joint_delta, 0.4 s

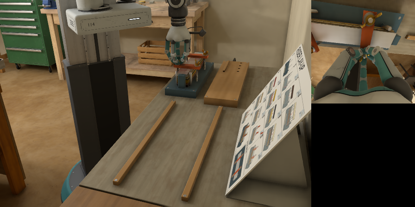R joints -49 25 135 1 19 142, 296 273 85, 0 1 -100, -6 -100 -1, 13, tips 0 -8 146, 10 -3 146, 12 13 146, -10 16 146, -10 -3 148. Torso joints 815. Camera 1382 -328 491, -82 37 -44, 43 90 -5

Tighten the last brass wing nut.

R503497502497500773487t500513492i482505488m482492490r510482488l522506485
